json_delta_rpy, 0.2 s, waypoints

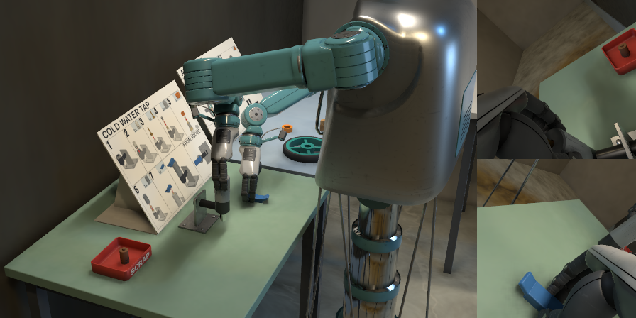R 365 -27 16, 0 0 -100, -25 97 0, 17, tips 15 30 124, 21 62 125, 4 63 125. L 372 139 137, 0 -1 -100, 42 -91 1, 28, tips 23 -23 124, 21 -66 125, 4 -67 125. Base. Camera -300 1354 886, 41 -80 -44, -89 -45 -1

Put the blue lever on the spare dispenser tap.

{"right": {"position": {"x": -0.1, "y": -0.5, "z": -0.1}, "grip": 0.03, "thumb": {"thumb_x": 0.9, "thumb_y": 11.5, "thumb_z": -3.1}, "index": {"index_x": 0.0, "index_y": -7.4, "index_z": -2.4}, "middle": {"middle_x": 0.1, "middle_y": -3.6, "middle_z": -1.2}}, "left": {"position": {"x": -0.8, "y": -2.5, "z": 0.2}, "rotation": {"roll": 0.0, "pitch": 0.0, "yaw": -0.8}, "grip": 0.14, "thumb": {"thumb_x": -5.1, "thumb_y": -8.0, "thumb_z": -1.7}, "index": {"index_x": 0.1, "index_y": 6.1, "index_z": -1.6}, "middle": {"middle_x": 0.5, "middle_y": 3.5, "middle_z": -1.1}}}
